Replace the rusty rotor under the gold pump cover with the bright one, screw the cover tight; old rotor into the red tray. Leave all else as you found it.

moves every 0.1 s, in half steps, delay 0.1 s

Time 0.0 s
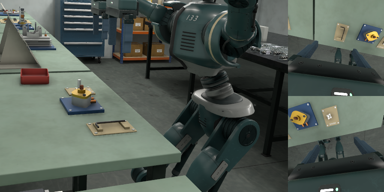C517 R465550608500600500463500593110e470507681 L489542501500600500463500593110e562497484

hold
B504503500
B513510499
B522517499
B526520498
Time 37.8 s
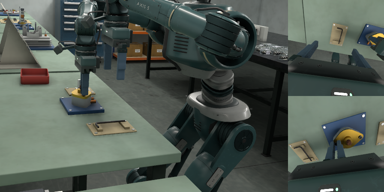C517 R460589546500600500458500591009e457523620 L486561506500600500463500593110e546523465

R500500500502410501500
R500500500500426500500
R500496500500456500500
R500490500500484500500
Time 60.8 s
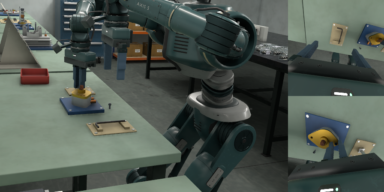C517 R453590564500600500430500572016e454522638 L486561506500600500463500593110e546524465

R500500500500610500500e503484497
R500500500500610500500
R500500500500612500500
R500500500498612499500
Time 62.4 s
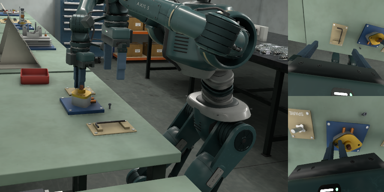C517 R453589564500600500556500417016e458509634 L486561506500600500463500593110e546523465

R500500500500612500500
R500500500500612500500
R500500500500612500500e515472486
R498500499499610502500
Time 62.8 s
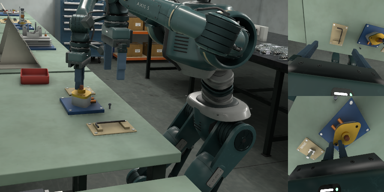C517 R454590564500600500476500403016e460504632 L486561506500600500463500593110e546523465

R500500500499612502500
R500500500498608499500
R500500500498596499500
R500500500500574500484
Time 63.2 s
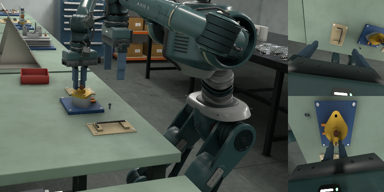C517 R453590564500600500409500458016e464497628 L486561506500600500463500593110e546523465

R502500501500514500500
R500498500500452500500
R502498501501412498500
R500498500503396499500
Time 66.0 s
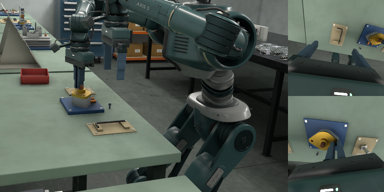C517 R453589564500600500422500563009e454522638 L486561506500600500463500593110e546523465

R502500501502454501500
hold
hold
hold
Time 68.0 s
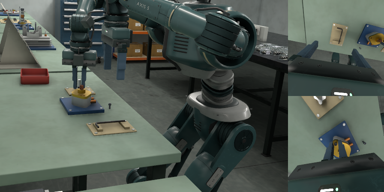C517 R453589564500600500600500494016e456514636 L486561506500600500463500593110e546523465

R500500500500608500500
R500500500499608502500e509476493
R500498500499608502500
R500500500500608500500
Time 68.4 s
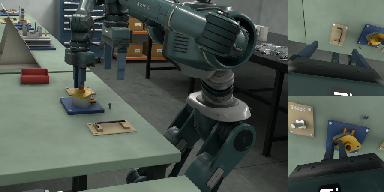C517 R453589564500600500564500423016e457510635 L486561506500600500463500593110e546523465

R500500500500608500500
R500500500500604500500e512476489
R500500500500592500500
R500500500500572500485
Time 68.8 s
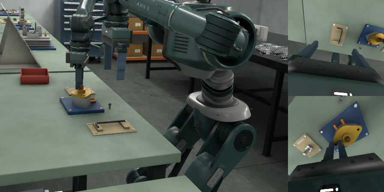C517 R453589564500600500484500401016e460504632 L486561506500600500463500593110e546523465

R500500500500514500500
R500500500500454500500
R500500500500416500500
R500500500500400500500
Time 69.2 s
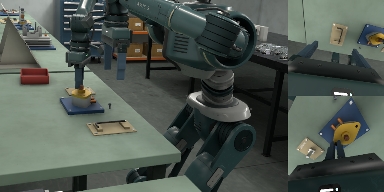C517 R453589564500600500495500400009e460505632 L486561506500600500463500593110e546523465

R500500500500394500500
R500500500500392500500e493516508
R500500500501392498500
R500500500500392500500
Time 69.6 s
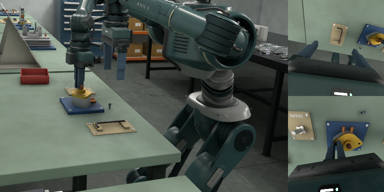C517 R453589564500600500568500426009e458509634 L486561506500600500463500593110e546523465

R500500500500392500500
R500500500500392500500
R500500500500392500500e495514502
R502500501500392500500
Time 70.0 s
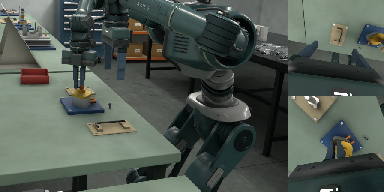C517 R453589564500600499600500498009e456514636 L486561506500600500463500593110e546523465

R502500501500392500500
R502500501502392501500
R502500501502392501500
R502500501501392498500e497510501
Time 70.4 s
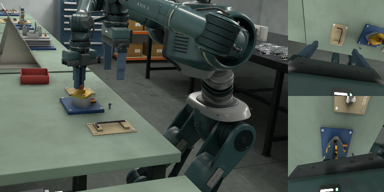C517 R453589564499600500563500578009e455518637 L486561506500600500463500593110e546523465

R502500501501392498500
R502500501501394498500
R502500501500392500500
R502500501500392500500
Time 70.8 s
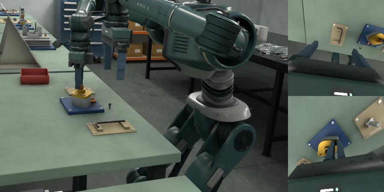C517 R453589564500600499488501599009e454521638 L486561506500600500463500593110e546523465

R502500501502392501500e499506497
R502500501502394501500
R502500501503406499500
R502500501501422498500
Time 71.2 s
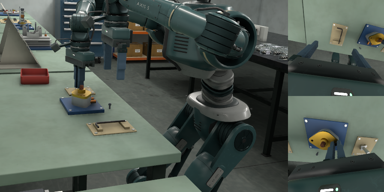C517 R453589564500600500428500569009e454522638 L486561506500600500463500593110e546523465

R502494501500454500500
R502490501500484500500
R502492501
hold
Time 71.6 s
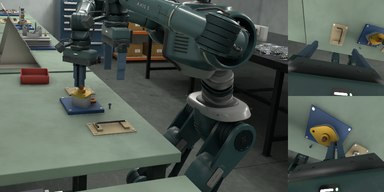C517 R454588564500600500411500546009e454523638 L486561506500600500463500593110e546523465

hold
R500488500
R502478501500502500500
R516478508500510500500
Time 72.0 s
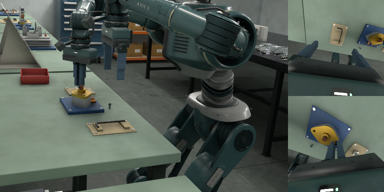C517 R453586564500600500411500546009e454522638 L486561506500600500463500593110e546523465

R535486516500522500500
R557494526500534500500e504480520
R571502533500542500500e505480523
R569518533500544500500e502490518
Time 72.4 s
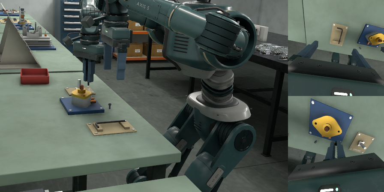C517 R463584568500600500422500562009e454519641 L486561506500600500463500593110e546523465

R557534526501546498500
R535546514501546498500
R514552507500544500500
R504540501500536500500
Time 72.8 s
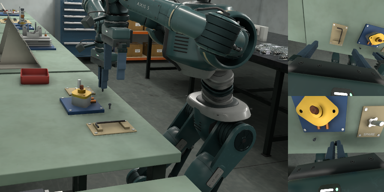C517 R473591573500600500447500585009e454519643 L486561506500600500463500593110e546523465

R502524501500528500500
R500512500500516500500
hold
hold
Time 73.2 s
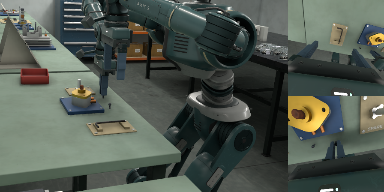C517 R474596573500600501462500593009e454522642 L486561506500600500463500593110e546523465

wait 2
R500504500
R498510499498500499500
R498514499
R498512499
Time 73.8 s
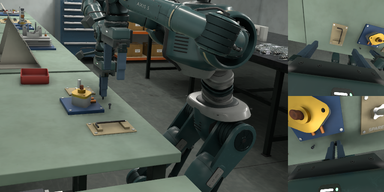C517 R473598573501600500462500593009e454522642 L486561506500600500463500593110e546523465

R500510500
R500506500
R500504500
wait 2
R500504500500500500510
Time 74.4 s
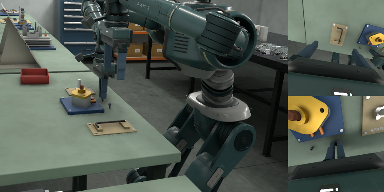C517 R473599573500600500462500593009e453523642 L486561506500600500463500593110e546523465

hold
hold
hold
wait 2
R500488500
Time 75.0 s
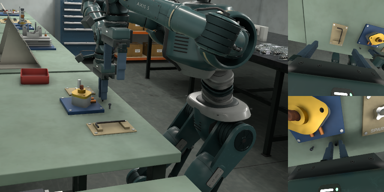C517 R473600573500600500462500593019e453524642 L486561506500600500463500593110e546523465

R500474500 L499500502500500500460
R497454503500502500500 L495502509500500500460
R492438512500502500510e508466520 L488506521500500500460
R477440530e510466544 L475512542498500499460
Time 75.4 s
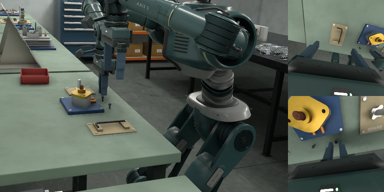C517 R473594573500600500463501593019e454521643 L486561506500600500463500593099e546523465

R461450550 L464518560498500499460
R447460566 L455522575500500500460
R440464574 L450524582500500500466
R440468576 L449526586e425496552
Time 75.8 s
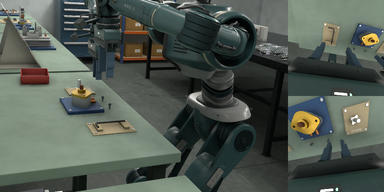C517 R465583583500600499463501593029e456516657 L479564518500600500463500593063e534523470

R440468576 L446526587e426496559
R442468575 L446524587e429502564
R447470568 L449524586e435508566
R455476556 L451524580e440506570
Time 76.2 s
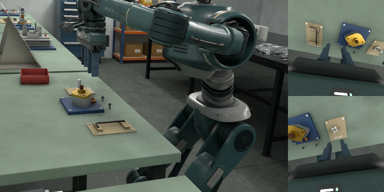C517 R453576600500600499463501593029e462517674 L467570537501600499463501593038e518523483

R465482545 L455524573e449506567
R477488530 L466530556
R486492516 L477534534
R494496506 L488530515
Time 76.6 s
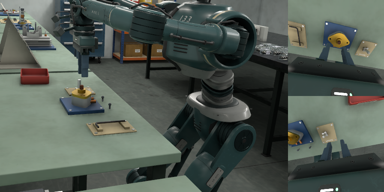C517 R444571610501600499463501593029e466518682 L457577554501600499463501593038e506526498

L496522505
hold
hold
L500500500
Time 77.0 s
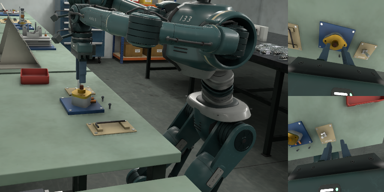C517 R444571611500600500463501593029e466518682 L456580555500600500463500593038e505528499

hold
hold
L503508499
L505520498
L505532498
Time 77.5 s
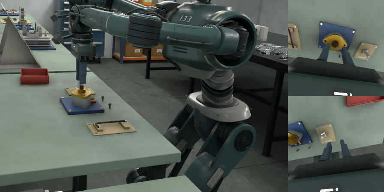C517 R444571611500600500463501593029e466518682 L457582555500600500463500593038e505528499

L503538497
L501532498
L500520500
hold
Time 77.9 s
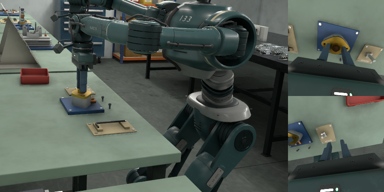C517 R444571611500600500463501593029e466518682 L457589555500600500463500593038e505532498

L500502500
L500500500500500500462
hold
hold
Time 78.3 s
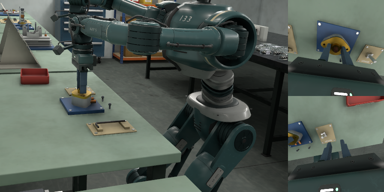C517 R444571611500600500463501593029e466518682 L457589555500600500463500593029e505532498

hold
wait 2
L500490500
L500478500
L500462500
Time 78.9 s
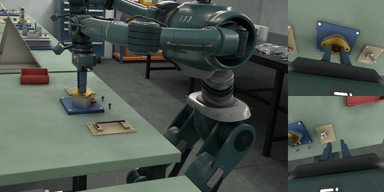C517 R444571611500600500463501593029e466518682 L457588555500600500463500593025e505531498

L501450498
L505444493e509468493
R501500498 L510446482e513466486
R501502490 L525462458e528480461
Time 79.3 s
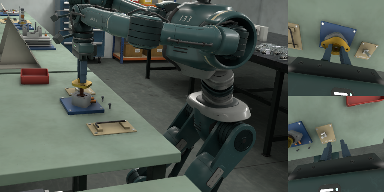C517 R444571611500600500463501593029e466518682 L458579554500600500463500593025e506527497

R506502477 L540480433e545496437
R512504453 L549492415e560502424
R515506431 L554494406e569500424
R519508414 L556494405e576502427
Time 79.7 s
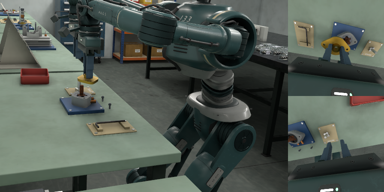C517 R446572603500600500463500593029e462516674 L467573539500600500463500593025e519525481

R523508404 L556494405e580502435
R525510403 L553494408501500498500
R524510400e484486407 L549494413
R524508400 L542494428
